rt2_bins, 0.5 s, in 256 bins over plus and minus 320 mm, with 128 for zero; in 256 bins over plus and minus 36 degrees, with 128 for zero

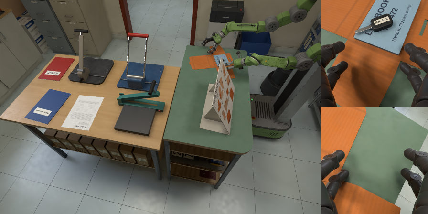R 734 -91 36, 67 31 -67, 55 -81 18, 92, tips 18 -54 147, 18 54 147, -18 54 147, -18 -53 147. L 538 115 36, 59 -46 -67, -72 -67 -17, 92, tips 18 54 147, 18 -54 147, -18 -54 147, -18 53 146. Base. Camera 736 1394 1075, 19 -58 -79, -97 -24 -6

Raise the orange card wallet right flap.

0 121 126 128 128 126 127 68 128 128 128 128 128 128 128 128 128 128 127 128 128 128 128 130 129 125 68 128 128 128 128 128 128 128 128 128 128 128 128 128 128 128
